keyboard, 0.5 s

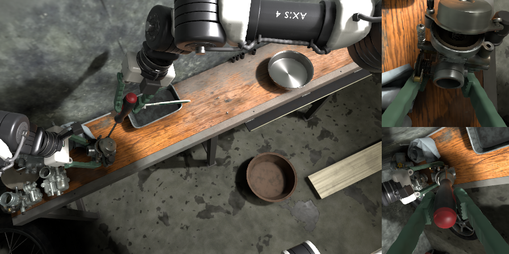R -185 567 284, -54 83 -15, 82 56 16, 26. L -344 778 217, 34 94 7, 21 0 -98, 42. Camera 805, -5 93 37, 100 5 0

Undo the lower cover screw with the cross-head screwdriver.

R> d1 f1 w1 i31 q48 j8 x25 L> x9
